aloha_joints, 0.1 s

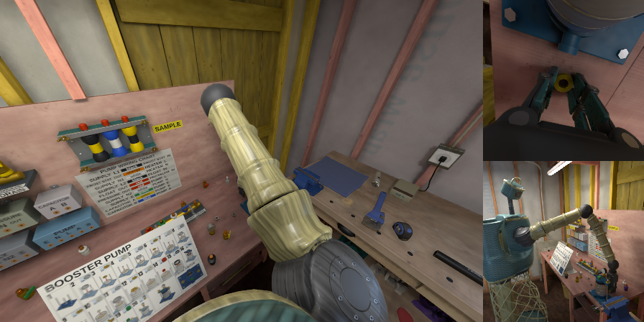R joints 114 21 -31 96 49 -27 115, 591 -657 23, -1 0 -100, 22 97 0, 29. Torso joints 757. Base. Head -49 35. Camera 108 -68 822, 53 -62 -58, -76 -65 0
[1.993, 0.373, -0.549, 1.673, 0.860, -0.477, 2.005, 0.26, 0.757, 0.000, 0.000, 0.000, -0.859, 0.618]

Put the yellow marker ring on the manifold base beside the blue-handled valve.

[2.014, 0.352, -0.558, 1.690, 0.856, -0.486, 2.013, 0.00, 0.757, 0.000, 0.000, 0.000, -0.858, 0.619]
